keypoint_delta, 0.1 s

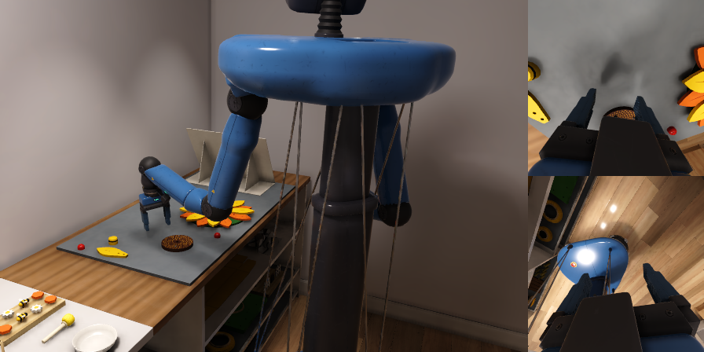R 293 759 1586, 0 100 0, 92 0 40, 94. L -367 714 1534, 6 100 7, 85 -9 52, 70. Base. Camera 1527, 1 32 95, 100 -4 0

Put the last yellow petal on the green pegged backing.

L458502456484503510507498480 B500500500
